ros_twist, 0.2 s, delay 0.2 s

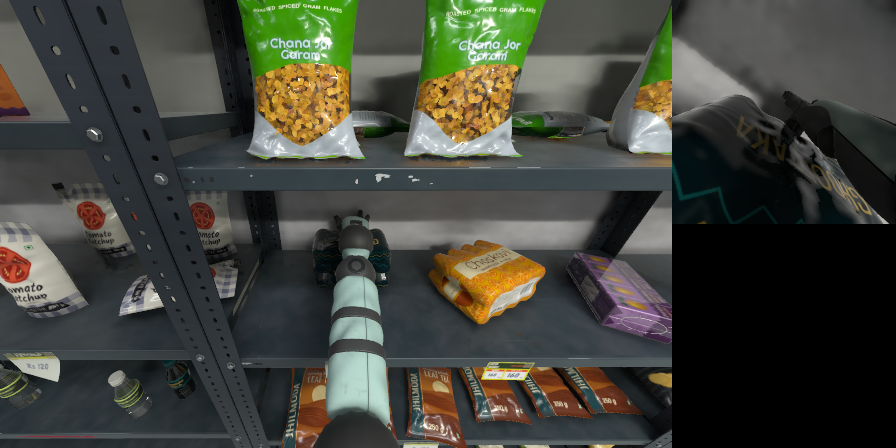R 891 -40 968, 49 -4 -87, 87 -6 50, 0, tips 56 104 74, 24 83 125, 5 82 125, -20 145 97, -44 121 88. Base. Head 0 28. Camera 292 0 1347, 88 0 -47, 0 -100 0

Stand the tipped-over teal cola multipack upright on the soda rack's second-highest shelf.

twist: {linear: {x: -0.110, y: 0.000, z: -0.006}, angular: {x: 0.02, y: 0.13, z: 0.00}}
gripper: {position: 0.000}
thumb: {thumb_x: 0.000, thumb_y: 0.000, thumb_z: 0.000}
index: {index_x: 0.000, index_y: -0.017, index_z: -0.002}
middle: {middle_x: 0.000, middle_y: -0.024, middle_z: -0.008}
ring: {ring_x: 0.000, ring_y: 0.000, ring_z: 0.000}
little: {little_x: 0.000, little_y: 0.000, little_z: 0.000}
cmd_vel: {linear: {x: 0.002, y: 0.000}, angular: {z: 0.00}}
head: {pan: 0.00, tilt: 0.00}
